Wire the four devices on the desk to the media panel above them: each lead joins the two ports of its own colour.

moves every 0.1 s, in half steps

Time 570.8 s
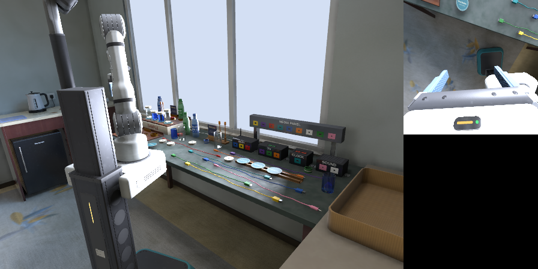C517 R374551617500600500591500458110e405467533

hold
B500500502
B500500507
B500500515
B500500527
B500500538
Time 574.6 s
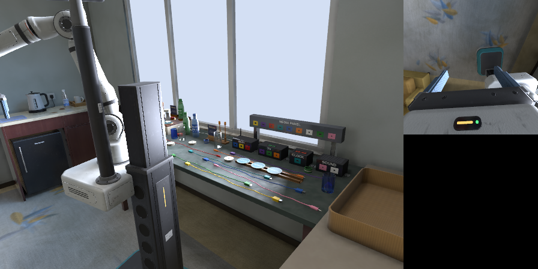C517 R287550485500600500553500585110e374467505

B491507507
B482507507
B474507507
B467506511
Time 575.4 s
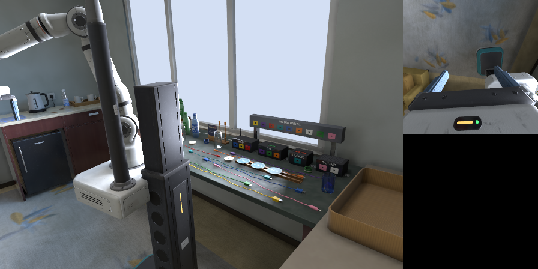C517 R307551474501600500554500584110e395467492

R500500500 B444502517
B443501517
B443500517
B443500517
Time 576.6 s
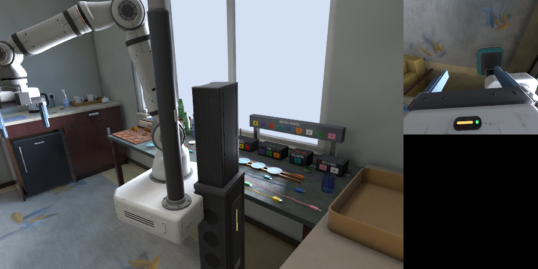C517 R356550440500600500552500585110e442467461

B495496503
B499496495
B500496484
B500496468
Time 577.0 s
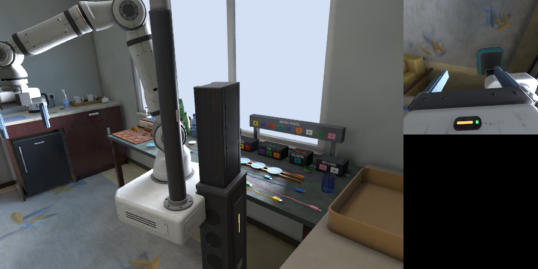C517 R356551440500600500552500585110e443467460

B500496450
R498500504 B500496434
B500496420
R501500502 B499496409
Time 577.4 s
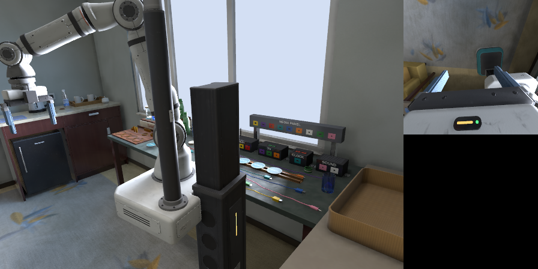C517 R355550453500600500561500579110e443467464

B499496399
R500500503 B498496390
B499494384
R500500503500502500500 B499494380
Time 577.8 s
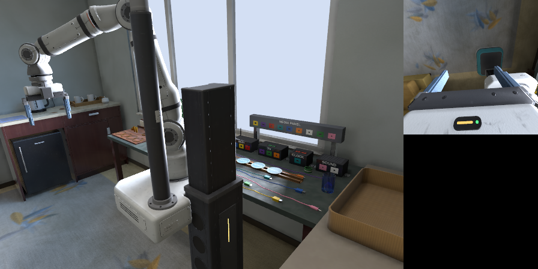C517 R356550477500600500576500566110e445467470

B498495376
R500500497 B498493376
B500491385
B499492391
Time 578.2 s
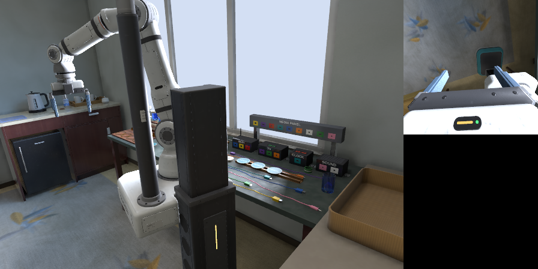C517 R364550506500600500589500545110e448467477

B498493399
R495500491 B501488414
B502488427
R501500502 B501490439
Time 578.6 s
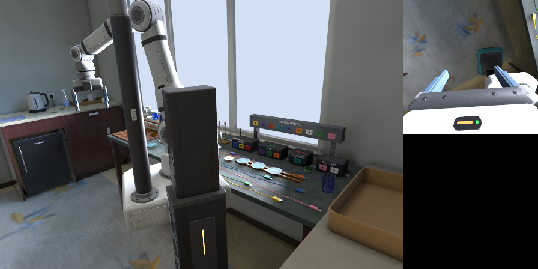C517 R374551525500600499596500528110e451467481

R494500489 B502488453
R500500500500498500500 B502487470
R501500502
hold
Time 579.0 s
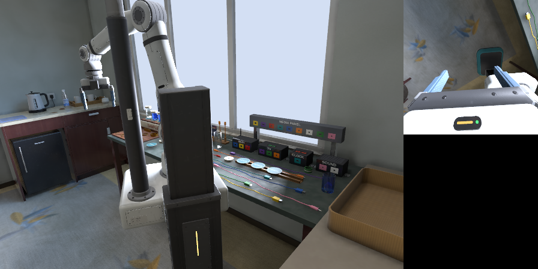C517 R378551531500600500598500522110e453467482

R498500497
hold
hold
hold
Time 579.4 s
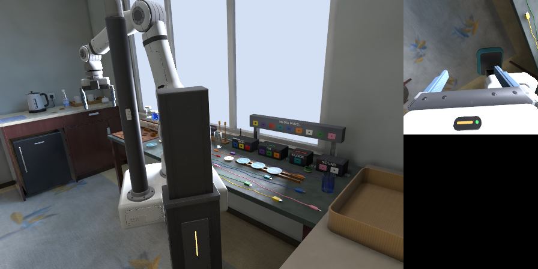C517 R378551531501600500598500521110e453467482

hold
hold
hold
hold
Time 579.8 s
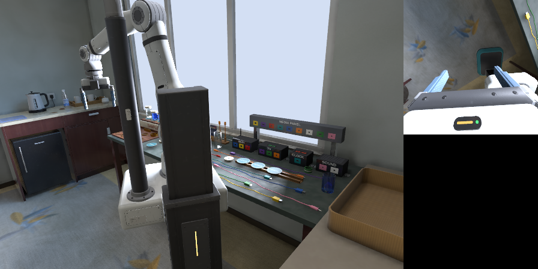C517 R378551531500600500598500521110e453467482

R500502500 B500500500
R500510500e500512500
R502524499e500526500
R500540500e500540500
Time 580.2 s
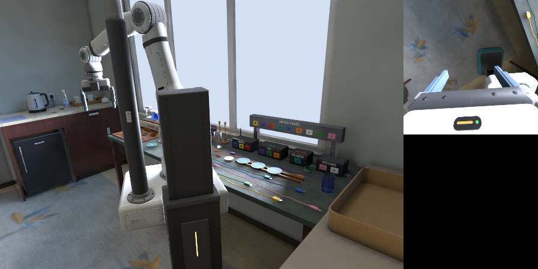C517 R378553530500600500598500521110e453469482

R500552503e498544501
R500556500e497546502
R502548499e498544501
R500544500e500544500
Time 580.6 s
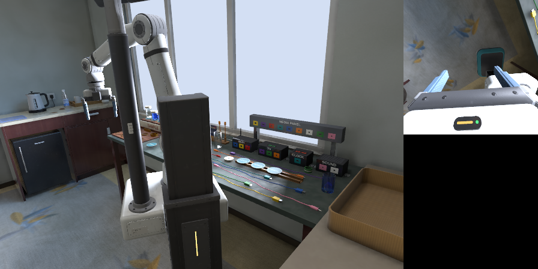C517 R378564531501600500598499521110e452478482

R500540500e502544499
R499544498e500544500
R500544500e500544500
R500542500e500544500
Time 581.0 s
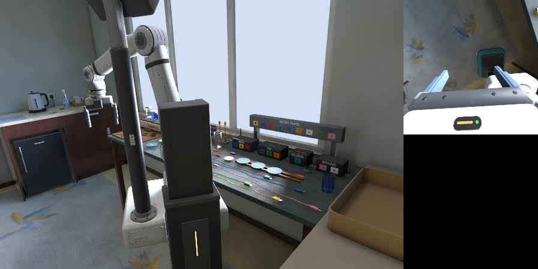C517 R378573531500600500598500521110e452487482

R500542500e500544500
R500538500e502544499
R500530500e503542498
R500514500e503526498
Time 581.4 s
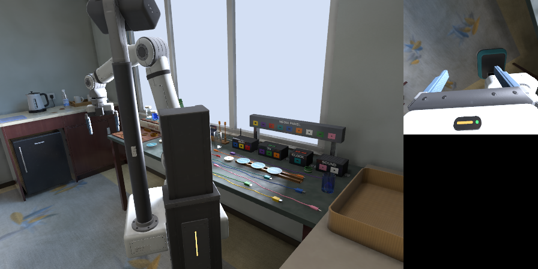C517 R378580531500600500598500521110e453496482

hold
hold
hold
hold
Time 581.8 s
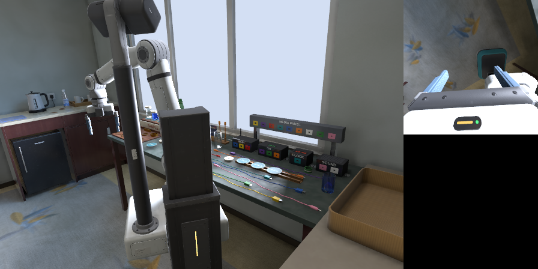C517 R378581531500600500598500521110e453497482

hold
R513500526503504500460
R526498553506508501460
R545496579508514504460
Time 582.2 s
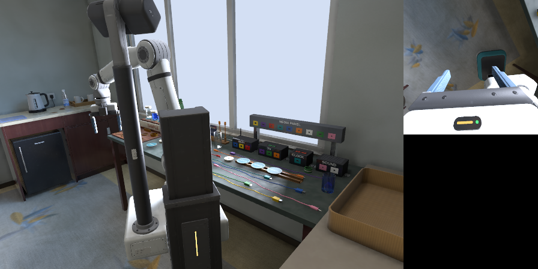C517 R381580538500600502598500517096e453497483

R556494591510516503460
R566494596511516501460
R568494596513516500460
R575494591513516500460
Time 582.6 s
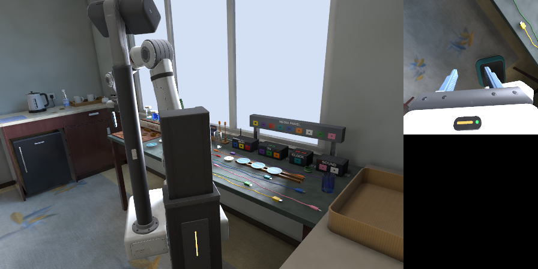C517 R395579557499600510600500506060e456497485

R581492586513518500466
R586492583513518500500
R589494580512516499500
R594494574512516499500
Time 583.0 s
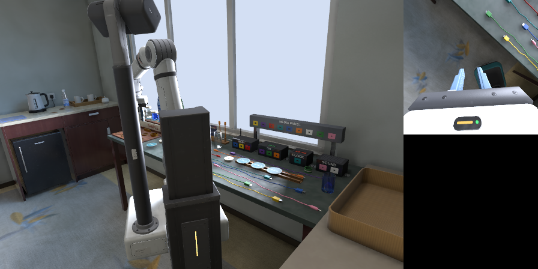C517 R412578573501599517600500494030e459497487

R597494568512516499500
R601492563513516497500
R603492559513516497500
R605492552513516497500
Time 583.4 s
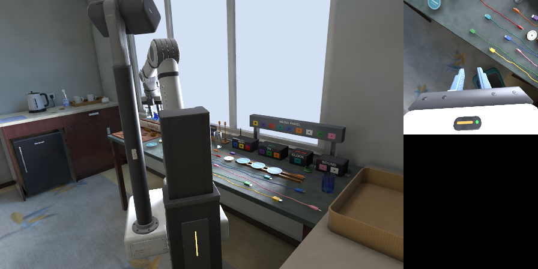C517 R433577586504597525599500483030e463496487

R608494547510516497500
R612494542510516497500
R612494539510516497500
R614494532512516496500
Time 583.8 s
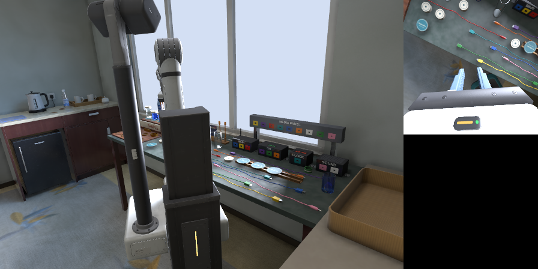C517 R455576594508595531596501472030e466496487

R617494525511516494500
R617494520511516494500
R618492514510516497500
R617492507510516497500
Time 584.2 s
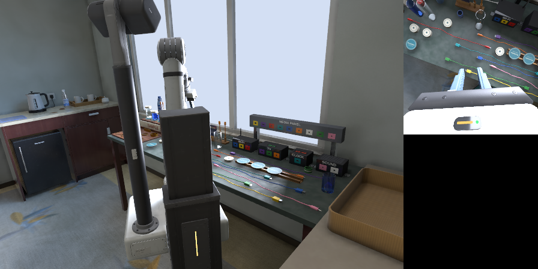C517 R479575597514592536592501462030e469496486

R619492503511516494500
R617494497509516493500
R618494491508516494500
R618494486509514495500
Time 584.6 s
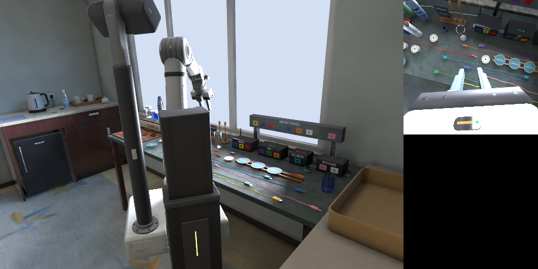C517 R503573596522589540588500452030e472496485

R618494481509514495500
R615494475508516494500
R613494469509516493500
R612494465509516493500
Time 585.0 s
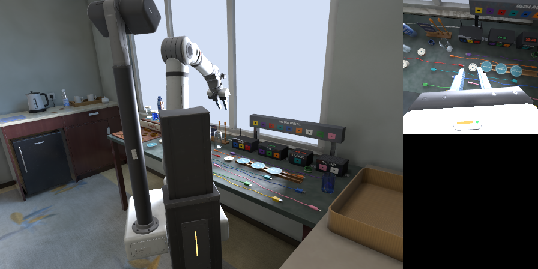C517 R526572590529586543582500443030e474496483

R610494459508514494500
R609494455507514492500
R607494449507516492500
R602492445507516492500
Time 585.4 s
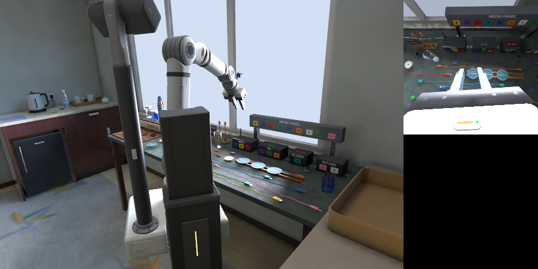C517 R548571581537582544576500435030e476496482

R596494444508514494500
R584496449506512495500
R571496451505510493500
R553496461503508495500
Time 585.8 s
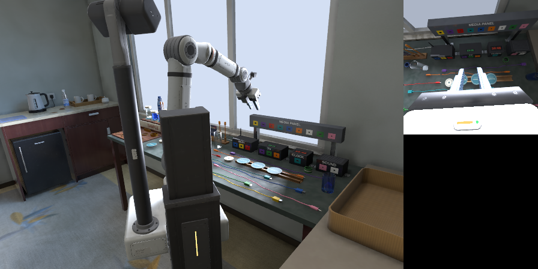C517 R564570570544578544571500430030e478496480

R539498469502506496500
R522498483
hold
R500500500500502500500
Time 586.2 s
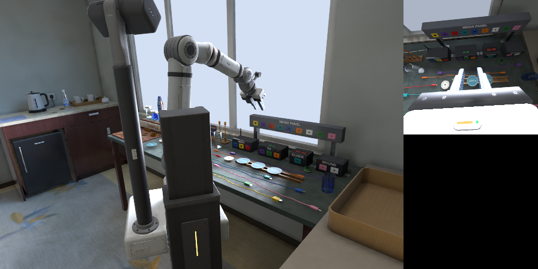C517 R568570567545578544570500428030e478496480

hold
hold
hold
hold
R517514492498508501500
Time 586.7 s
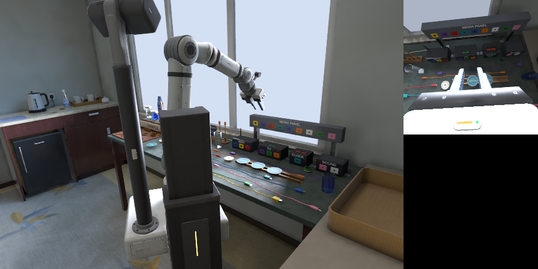C517 R568570567546578543569500428030e478496480

R535530480497520502500
R556548468497530505500
R567558462497536505500
R572562459497540505500
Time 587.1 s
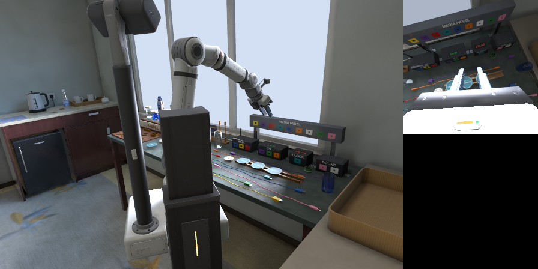C517 R580580560551580531552500415030e484497484

R573564460495540507500
R573562457496540508500
R573564457498542507500
R573564457498542507500
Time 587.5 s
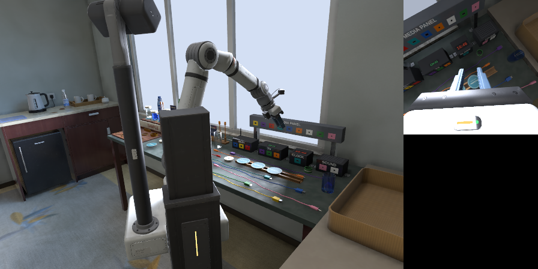C517 R594593552553584514525500403030e496501492

R572564459498540507500
R573562457498540507500
R573562457499540506500
R572562459501540507500
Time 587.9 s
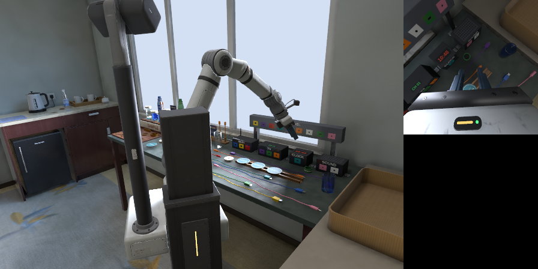C517 R609606543550586499497500400030e510508499

R572564459501540507500
R572564459501540507500
R572564459501540507500
R573562457502540506500
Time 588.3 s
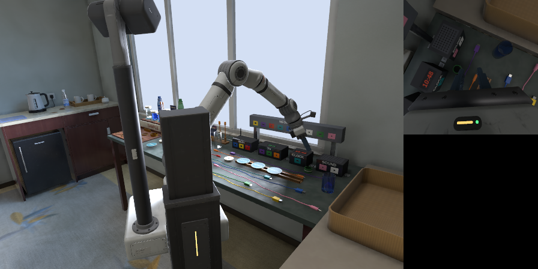C517 R624619535543589486469500405030e526519504

R572562459502540506500
R572562459503540508500
R570562460505540506500
R564558462504536505500
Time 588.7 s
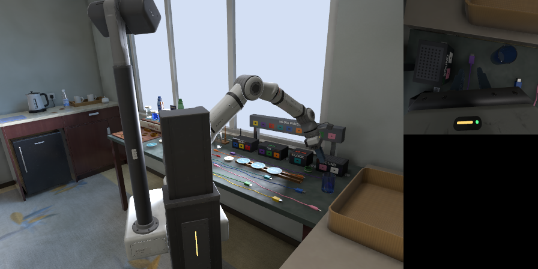C517 R638632526533592477444500417030e541534505

R555552467502532503500
R544544475502524503500
R532536480502518503500
R519520488501510502500
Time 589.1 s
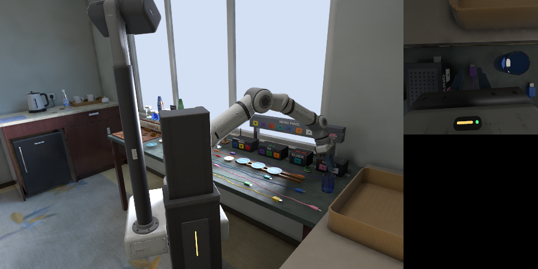C517 R646640521527593474431499427030e551547505

hold
R500500500
hold
hold
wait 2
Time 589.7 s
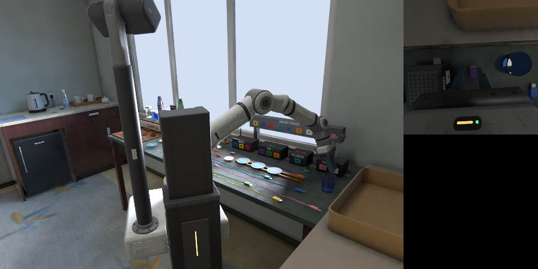C517 R647641521527593474431499428030e552548505

R492520503500502500500
R487538506500504500500
R485552507500504500500
R491546505
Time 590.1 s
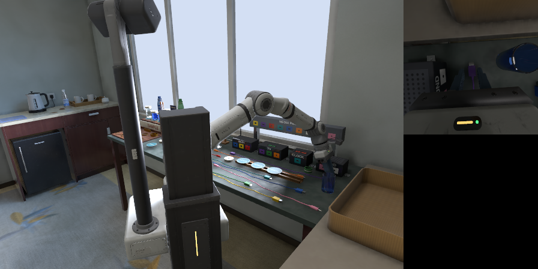C517 R644648522526593473429500429030e553550506

R496538501
R497530500
R500516500500502500500
hold
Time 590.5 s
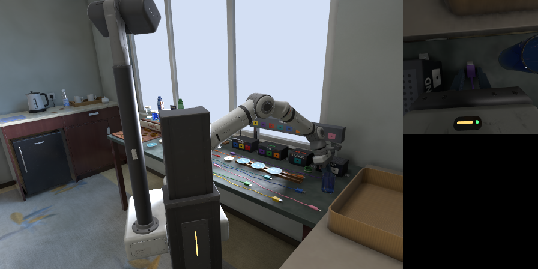C517 R644653522526593473429500430030e554553507

hold
R497500500500500500479
hold
R500500500
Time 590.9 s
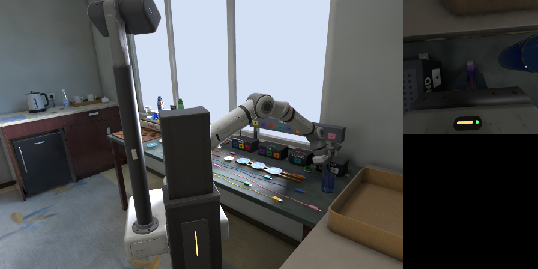C517 R644653522526593473429500430019e554553507

hold
hold
hold
R497472502500496500500
R495442507500492500500
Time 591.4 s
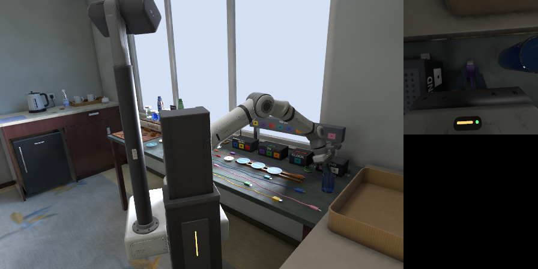C517 R644650522527593473430500429019e553552507

R491408515502484499500
R489398521500478500500
R487388523500472500500
R486386524500472500500
